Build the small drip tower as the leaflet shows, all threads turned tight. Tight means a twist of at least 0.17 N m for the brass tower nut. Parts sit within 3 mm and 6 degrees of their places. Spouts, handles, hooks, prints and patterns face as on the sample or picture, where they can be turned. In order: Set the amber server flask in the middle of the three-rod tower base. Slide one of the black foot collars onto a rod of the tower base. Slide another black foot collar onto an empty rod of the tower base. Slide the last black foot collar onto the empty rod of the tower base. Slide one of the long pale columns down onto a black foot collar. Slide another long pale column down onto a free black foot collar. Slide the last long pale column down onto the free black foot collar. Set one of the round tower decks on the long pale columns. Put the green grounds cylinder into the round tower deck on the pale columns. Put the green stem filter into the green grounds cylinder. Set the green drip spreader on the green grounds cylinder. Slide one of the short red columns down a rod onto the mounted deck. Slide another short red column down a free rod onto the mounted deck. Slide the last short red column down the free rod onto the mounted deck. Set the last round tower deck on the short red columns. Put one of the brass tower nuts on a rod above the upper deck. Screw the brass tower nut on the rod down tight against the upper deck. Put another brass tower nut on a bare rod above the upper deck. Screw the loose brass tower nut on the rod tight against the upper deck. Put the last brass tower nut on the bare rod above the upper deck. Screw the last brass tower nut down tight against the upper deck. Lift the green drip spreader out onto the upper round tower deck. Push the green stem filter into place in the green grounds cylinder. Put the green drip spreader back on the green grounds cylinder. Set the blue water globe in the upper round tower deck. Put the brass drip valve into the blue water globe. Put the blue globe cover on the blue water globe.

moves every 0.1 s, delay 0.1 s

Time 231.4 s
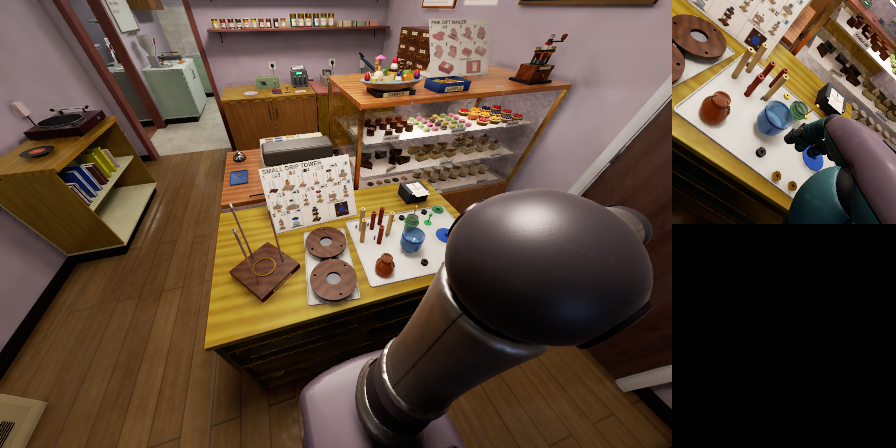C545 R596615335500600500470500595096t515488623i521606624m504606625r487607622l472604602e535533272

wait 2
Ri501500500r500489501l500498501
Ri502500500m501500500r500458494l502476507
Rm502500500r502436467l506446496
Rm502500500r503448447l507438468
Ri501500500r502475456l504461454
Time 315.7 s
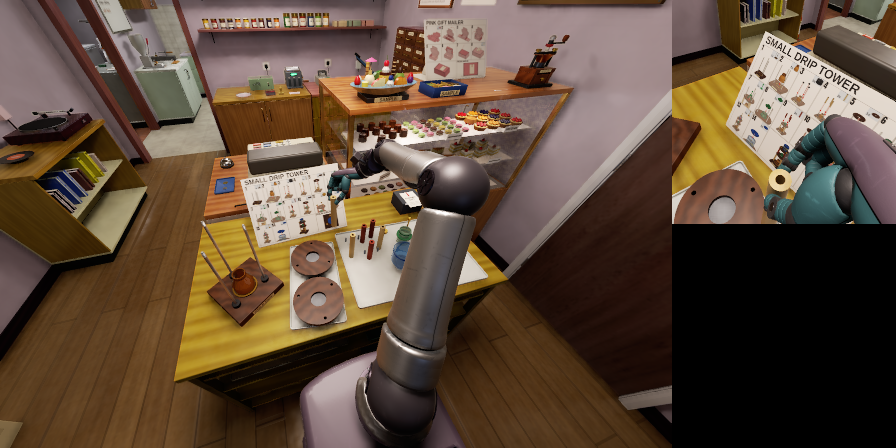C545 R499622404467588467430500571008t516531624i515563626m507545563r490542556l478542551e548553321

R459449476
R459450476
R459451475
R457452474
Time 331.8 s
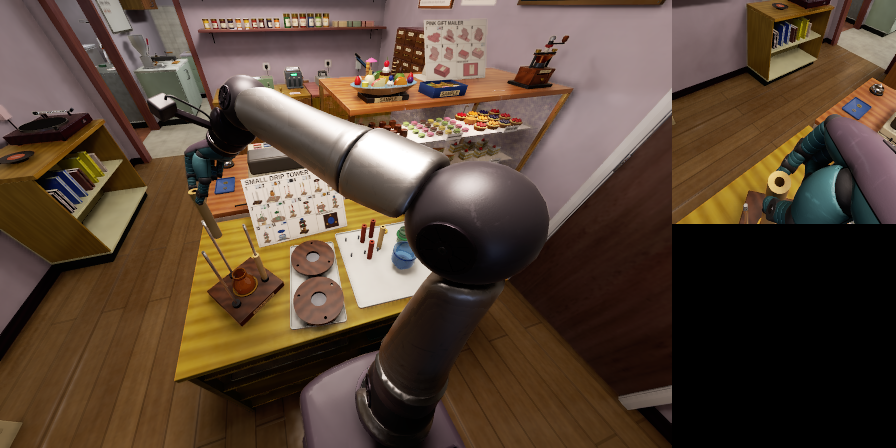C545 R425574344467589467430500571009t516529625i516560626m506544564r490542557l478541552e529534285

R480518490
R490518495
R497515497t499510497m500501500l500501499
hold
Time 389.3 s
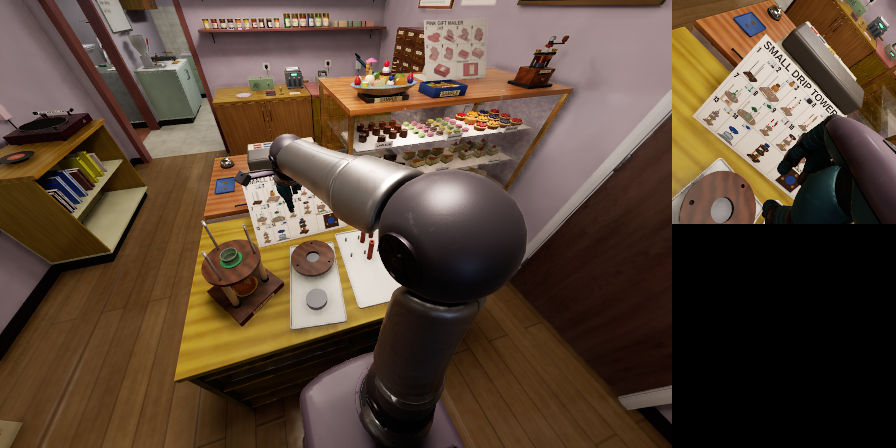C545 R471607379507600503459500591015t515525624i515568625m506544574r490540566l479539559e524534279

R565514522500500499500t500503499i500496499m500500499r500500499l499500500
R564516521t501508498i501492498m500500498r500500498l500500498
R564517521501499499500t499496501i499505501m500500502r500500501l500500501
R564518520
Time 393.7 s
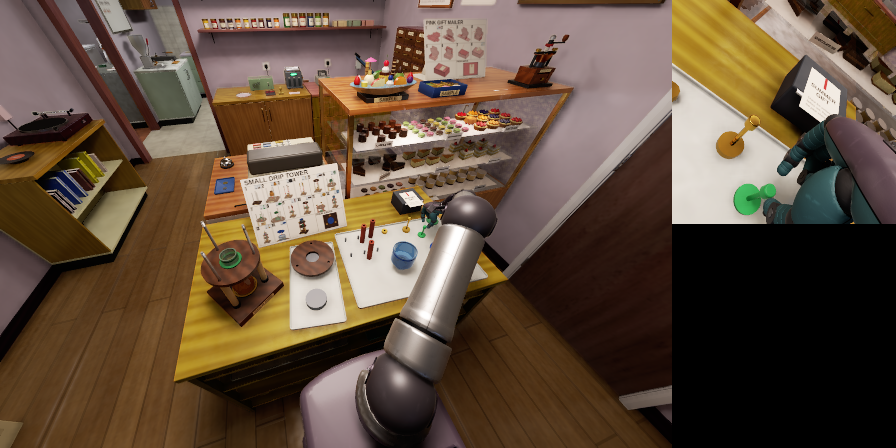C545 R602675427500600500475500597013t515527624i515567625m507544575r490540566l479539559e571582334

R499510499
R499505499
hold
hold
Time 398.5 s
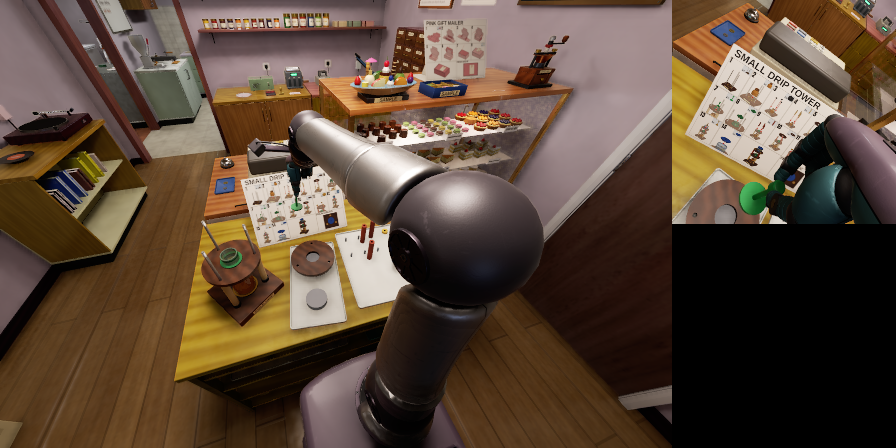C545 R471596381492600497471500596002t515534624i516558625m507545563r490543555l478542551e526533278

R438484475
R437488473500501499500
R438493473
R439500472501501499500
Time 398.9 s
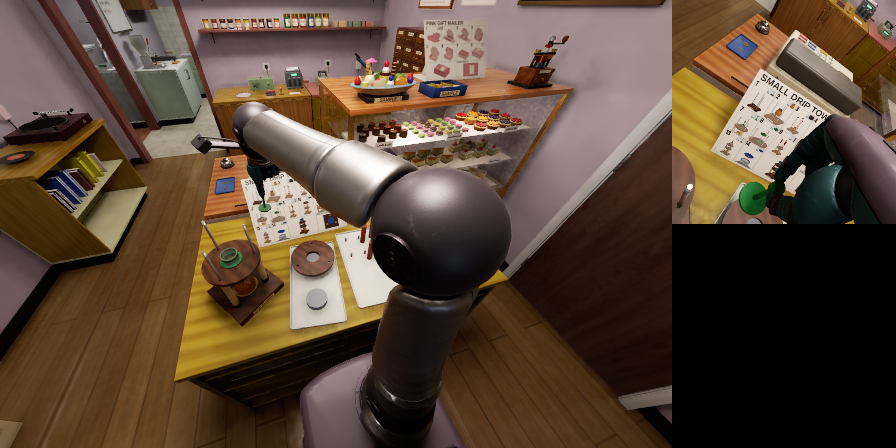C545 R450591373493600497472500596002t515534624i516558625m507545563r490543555l478542551e522534280

R441509472501501499500
R446521473501501498500
R452532475501501497500
R462544479501501497500
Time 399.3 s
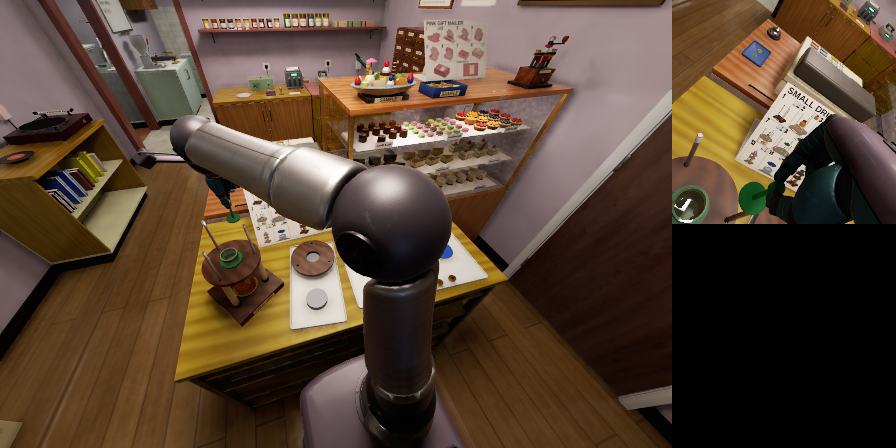C545 R430594364495600498473500596002t515534624i516558625m507545563r490543555l478542551e514536284

R472552484501501497500
R482554489501501497500
R490550493
R495539496501500498500
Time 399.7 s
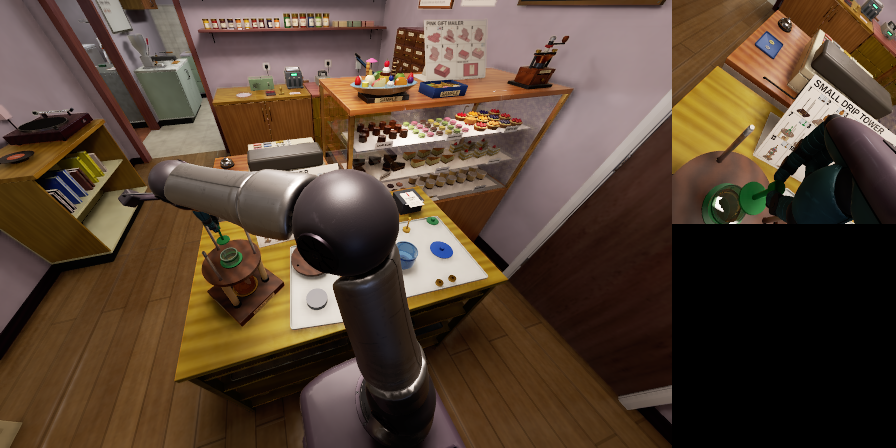C545 R420612359499600500474500597002t515534624i516558625m507545563r490543555l478542551e505539287

R499526497
R501514498
hold
hold
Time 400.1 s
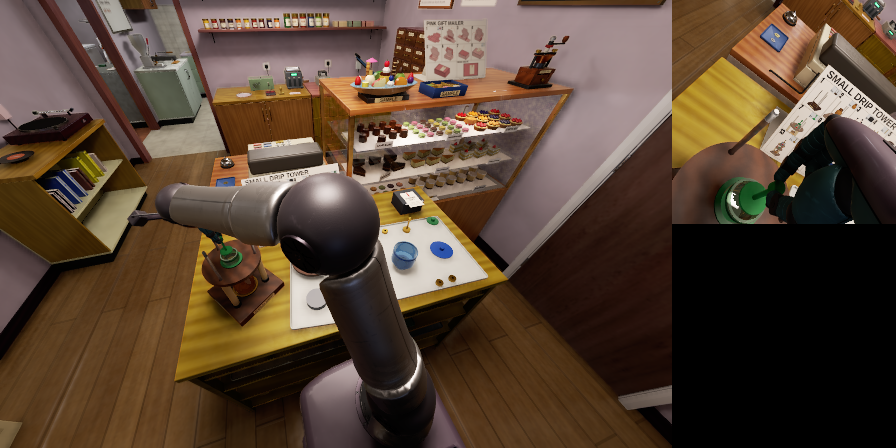C545 R419621358500600500474500597002t515534624i516558625m507545563r490543555l478542551e501540289

hold
hold
hold
R502499500
R503499500
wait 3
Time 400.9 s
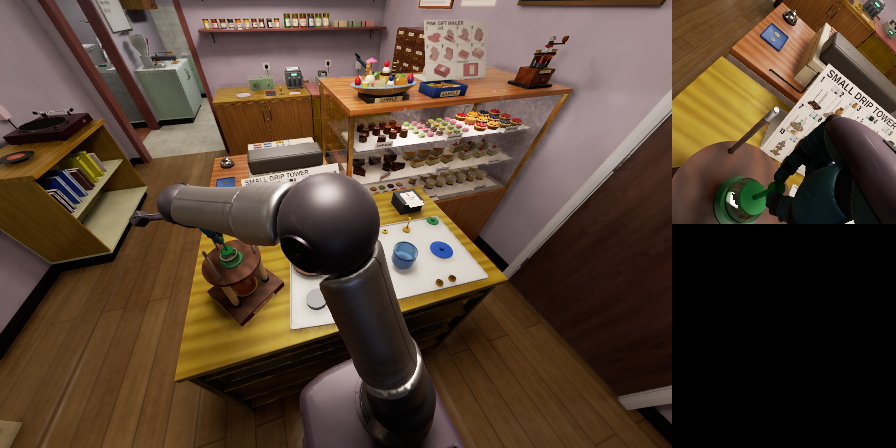C545 R419621358500600500474500597002t515534624i516558625m507545563r490543555l478542551e501540289

R502501499
R501503499
R501506499501500501500
R501509499
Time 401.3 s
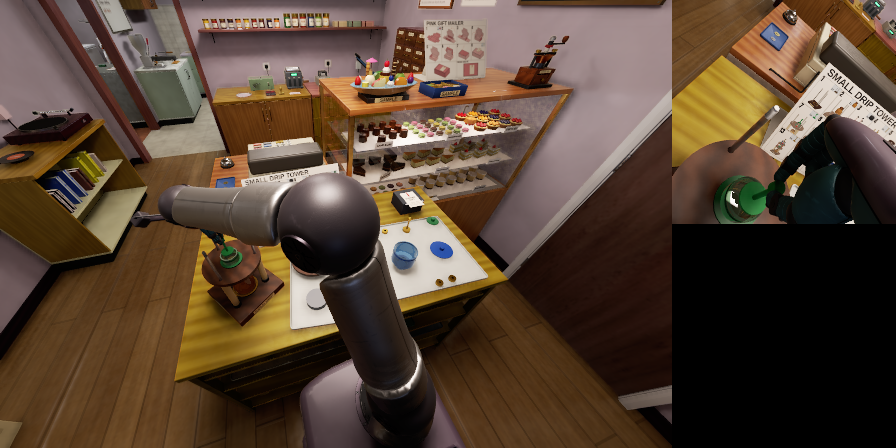C545 R419622358500600500474500597002t515534624i516558625m507545563r490543555l478542551e501540289

R501515499
R502520500501500501500
R501525500
R502527499
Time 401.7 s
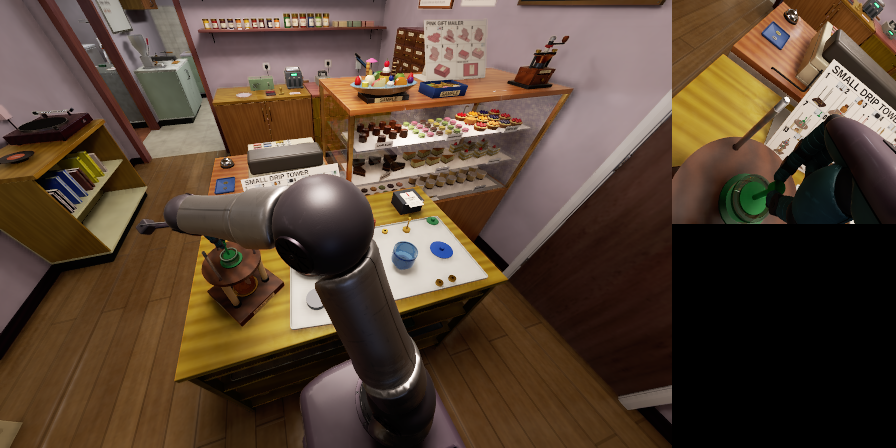C545 R419627358499600501474499597002t515534624i516558625m507545563r490543555l478542551e500541289

R502527499
R501524499t502511497
R501518499
R501511499t502508498i501492498
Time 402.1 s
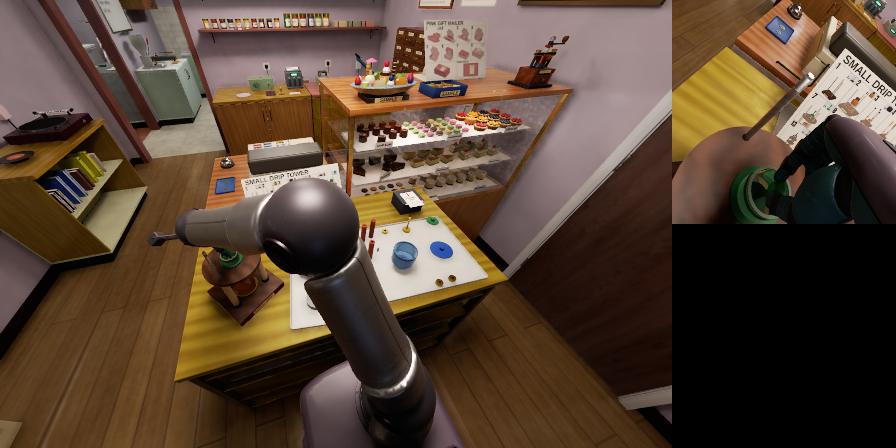C545 R419636358499600502474498597002t515534624i516558625m507545563r490543555l478542551e497542290

Rt500503499i500497499
Rt500499500i500501500
Rt500497500i500503500
Rt500497500
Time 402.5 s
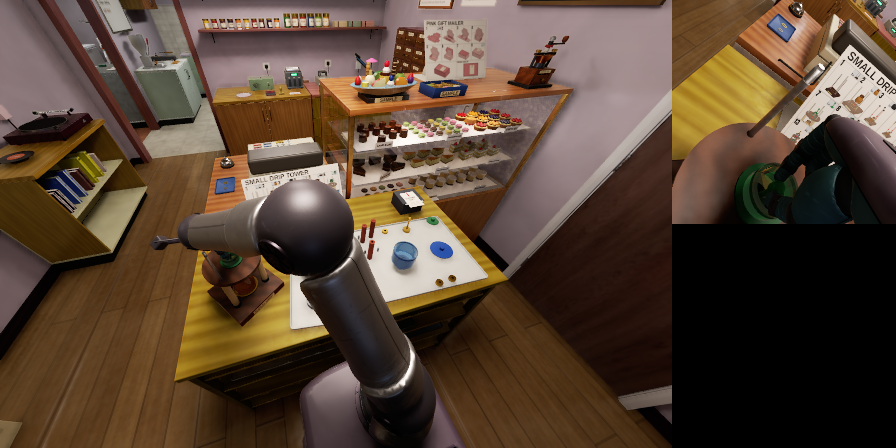C545 R419638358499600502474498597004t516533624i516559626m507545563r490543555l478542551e495543290

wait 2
Ri499502500
Rt499498500
Rt499497500i499503500
R501498499
R501497499
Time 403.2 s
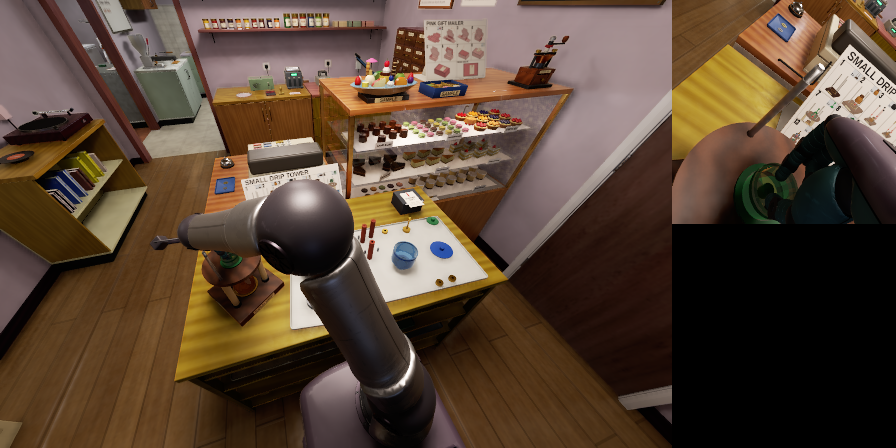C545 R419638358499600502474498597006t515531624i516560625m507545563r490543555l478542551e495543290

R501495499i499503500
Rt500497501
R502496500i499503500
Rt501501500i500501500m500500502r500499502l500499501
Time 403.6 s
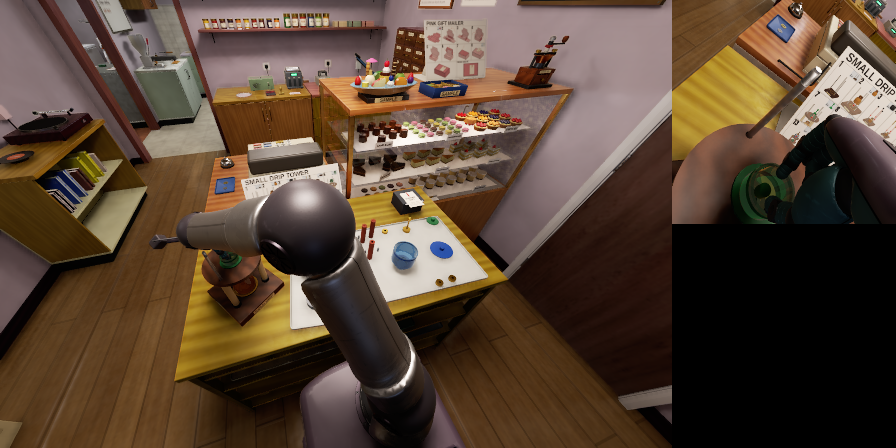C545 R419637358499600502474498597010t515529624i515563625m507545563r490543555l478542551e496543290

Rt500501500m499499512r500497511l501497509
Rt501506499i501495499m499499510r500497509l501497508
Rt500500501i500501500m500499509r500499508l501499507
Rt500503499i500497499m500500502r500500502l500500502
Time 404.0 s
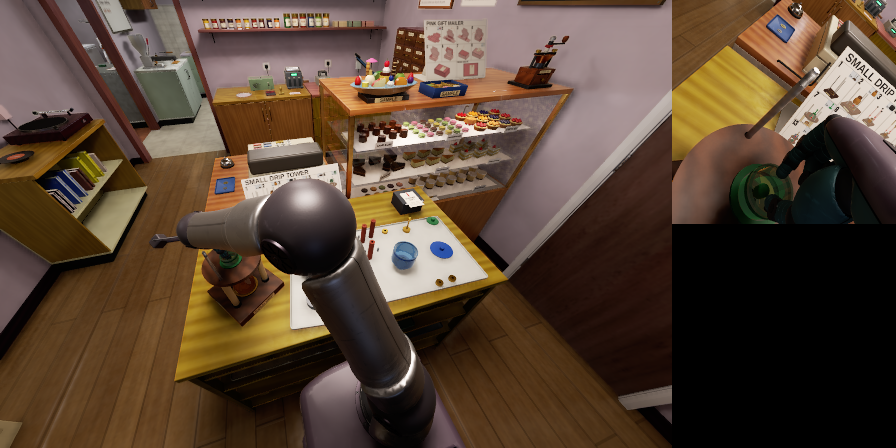C545 R419637358499600502474498597006t515532624i516562625m506544572r490540564l479539558e496543290

Rt499498501i499503501m500500501r500500501
R501499499t500504500i500498501
Ri500498501
R500499499t500505500i500495500
R500499498499501499500t500505500i501494500
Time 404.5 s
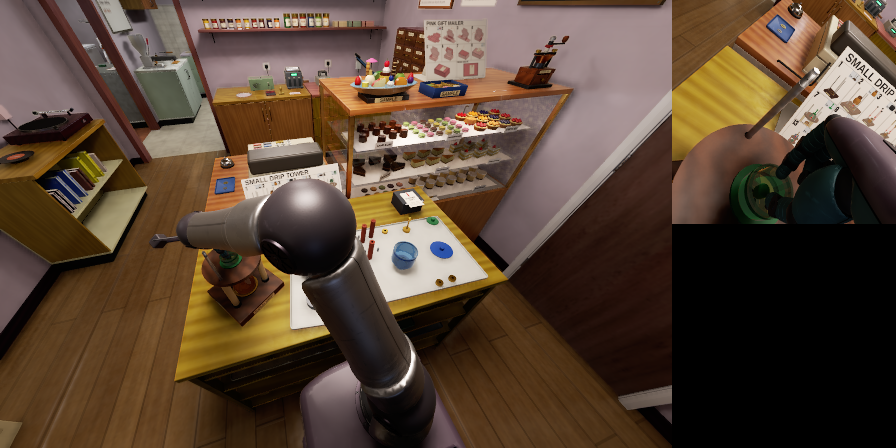C545 R419637358499600502474498597004t515534624i515562626m506543574r490540566l478539559e496543290

R499499498t500504500i501494500
R499500498499500499500t500505500i501494500
R500501498t500505500i501494500
R500503498t500505500
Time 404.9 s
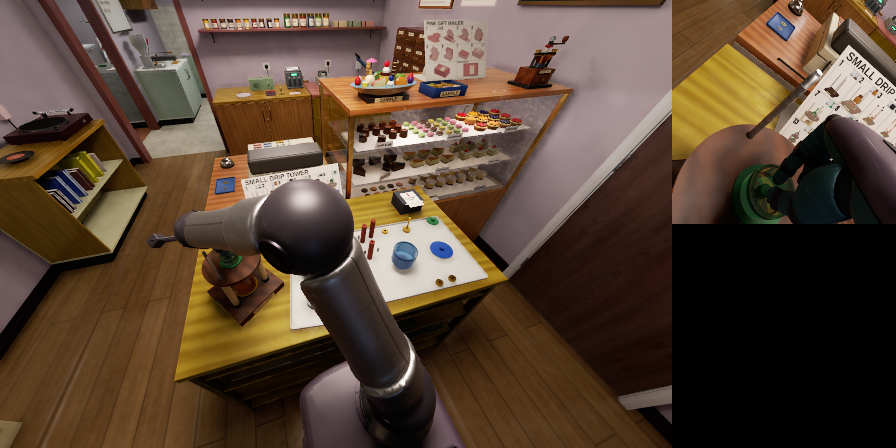C545 R419637358500600501475499597000t515539624i516555626m506544574r490540566l478539559e495543290

R501505499t500505498i501494498
R501506499t500509496i501489496m500500497r500500497l501500498
R501506499t500505498i500494498l501500497
R502505499m500500497r500500497
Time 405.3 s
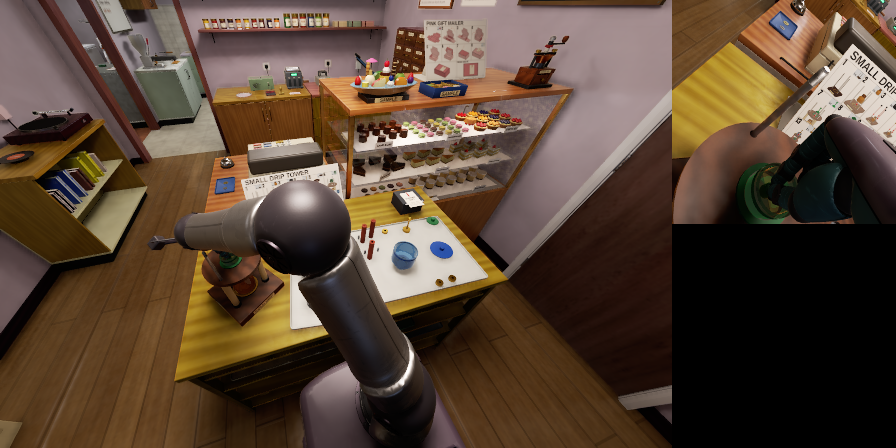C545 R418639358500600500474500597000t515541624i517552626m506544573r490540565l479539559e495544291

R502504500m500500497r500500497l500500498
R503502500r500501498l500501498
R503501501t501509497i501491497r500501498
R504501501t501513495i502487495m500500497r500501498l500501498
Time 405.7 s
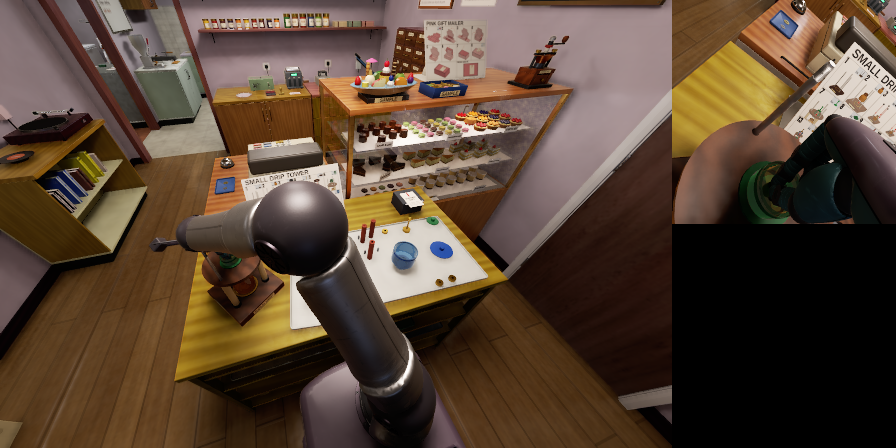C545 R418640358500600501474499597000t515541624i517552626m506544569r490540562l479539556e494544291

R504501501r500500497l500501498
R504501500m500500497r500501497l500501498
R504500500t502512496m500500497l500501498
R503498500r500501498l500501498
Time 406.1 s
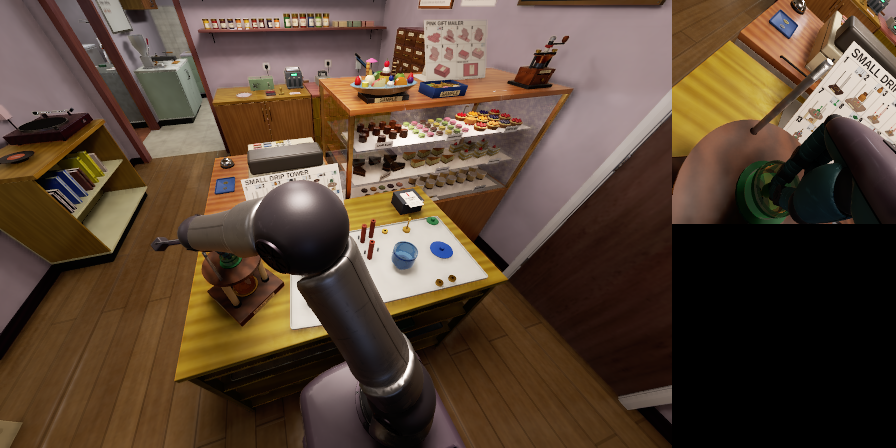C545 R419640358500600501474499597000t514541624i517551625m506544566r490541559l478541553e494544291

R502494500m500501498
R502490500r499501498
R501487500m500501499
R502487499
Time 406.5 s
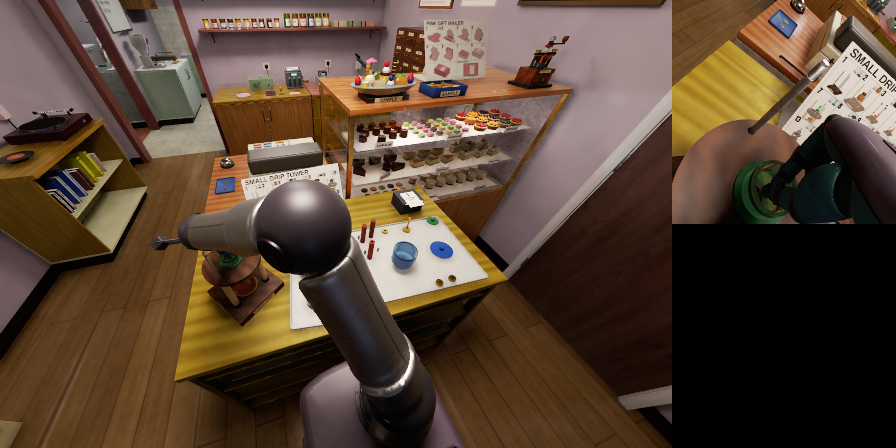C545 R419639358500600500474500597000t514541624i517551625m506545564r490542557l478542551e495543291

R501491499
R501495499
hold
hold
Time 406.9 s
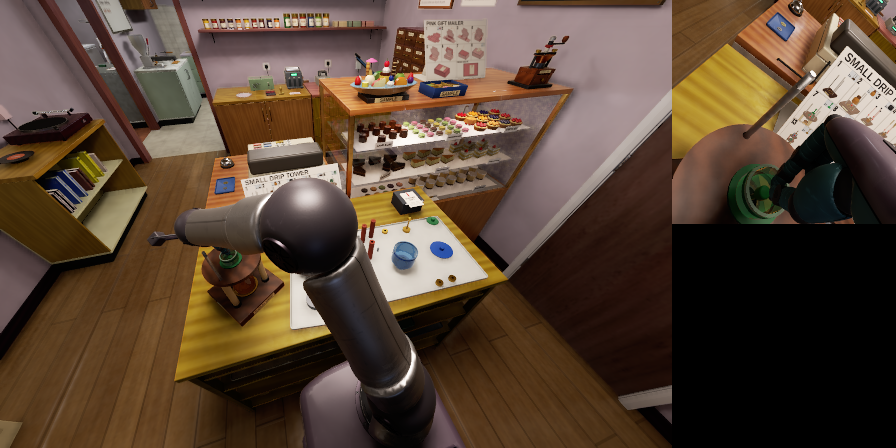C545 R419636358500600500475500597000t514541624i517551625m506545563r489543556l478542551e496543290

Rt501509497i501492497m500501498r500501499l500500499
R502499499t501504499i501497499m500500501r500500501l501500500
R502498499m500499503r500499502l501499502
R502491499500501500500m500499504r500499503l501499503
R501483500500502501500t501504498i501496499m500499503l500500501
R503469501501503502500t501498499i500502500m500499503r500500502l501499502
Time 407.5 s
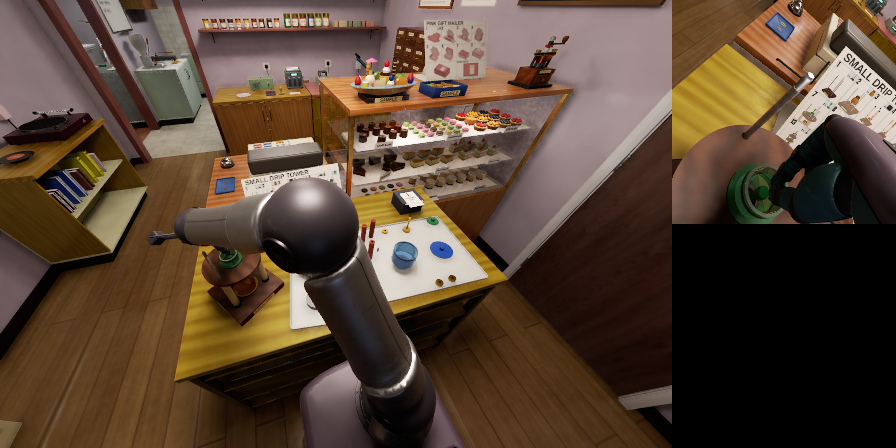C545 R419634358500600500475500597000t515541624i517552626m506544566r490542558l478541553e497543290

R507459504501504502500t500489500i499511501m500500506r500500503l501499504
R514450508501506502500t500483500i498520501m500500507r500498506l500499504
R522447512500508502500t500485500i498522501m500500506r500499506l500500503
R532450517500509502500t500491500i498513499r500498503l500500502
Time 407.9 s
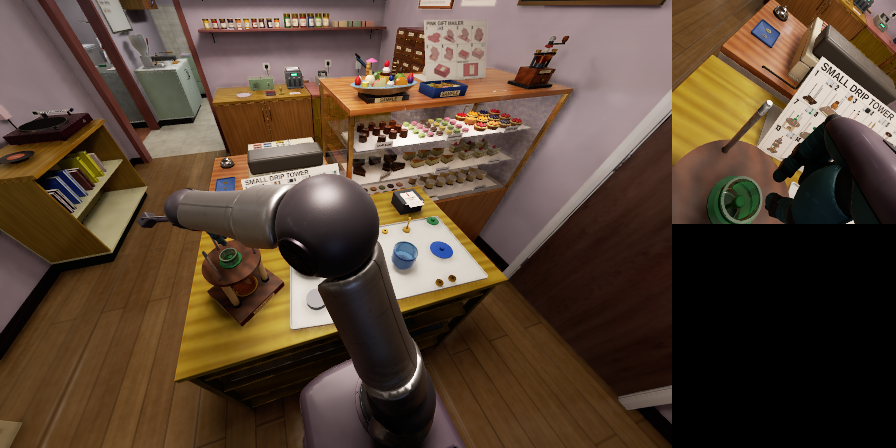C545 R423619361497600502481498598014t515527624i516567628m506544573r490540564l478540557e503539287

R542456522499510501500i499503498r500500502
R551465525500510501500l500500501
R557475527499511501500
R562485526500511502500t500501500l500499501
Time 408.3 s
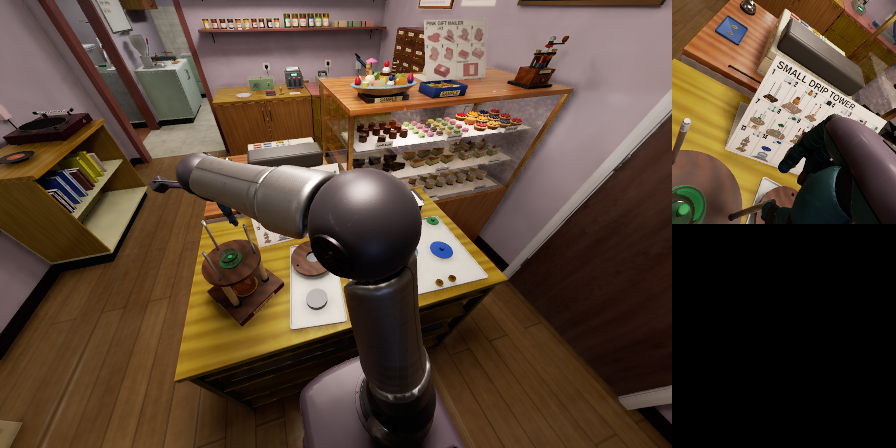C545 R438606369496600501493498600019t515523624i515570626m506544574r490540566l478540558e511536284

R564492527500512502500
R565499525500512502500
R566504525500513501500l501500501
R566509524500513501500
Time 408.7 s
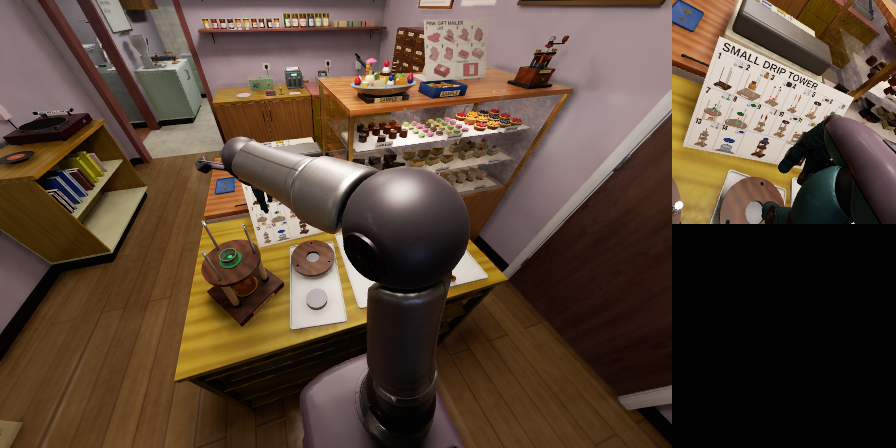C545 R456605377494600502506499600018t515524624i515570626m506544574r490540566l478539559e517535282

R566512523500513502500
R566514522500513502500
R566516521501514502500
R566518520501514502500
